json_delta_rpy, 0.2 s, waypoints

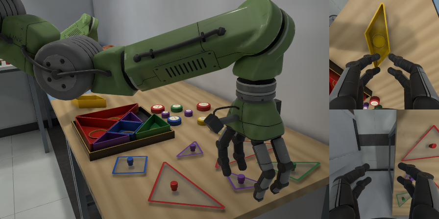R 411 -454 136, 0 0 -100, 0 100 0, 64, tips 18 -40 147, 18 40 147, -18 40 147, -18 -40 147. L 372 454 89, 0 -1 -100, 67 75 0, 18, tips 18 17 147, 18 -17 146, -18 -17 147, -18 17 146. Base. Camera 89 -788 444, 41 84 -36, 89 -45 -5

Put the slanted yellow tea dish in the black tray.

{"right": {"position": {"x": 0.1, "y": -0.5, "z": -0.2}, "rotation": {"roll": -0.1, "pitch": 0.0, "yaw": 0.0}, "thumb": {"thumb_x": 0.0, "thumb_y": -0.5, "thumb_z": -0.9}, "index": {"index_x": 0.0, "index_y": 0.1, "index_z": -0.1}, "middle": {"middle_x": 0.0, "middle_y": 0.2, "middle_z": -0.1}, "ring": {"ring_x": 0.0, "ring_y": -0.4, "ring_z": 0.0}}, "left": {"position": {"x": -26.5, "y": 36.0, "z": -20.0}, "rotation": {"roll": 0.0, "pitch": 0.6, "yaw": 9.0}, "thumb": {"thumb_x": 0.0, "thumb_y": 0.5, "thumb_z": -1.0}, "index": {"index_x": 0.0, "index_y": -0.1, "index_z": 0.0}, "middle": {"middle_x": 0.0, "middle_y": -0.8, "middle_z": -0.9}, "ring": {"ring_x": 0.0, "ring_y": 1.0, "ring_z": 0.1}}, "base": {"forward": 0.1, "left": 0.3, "turn_left": 0.0}}
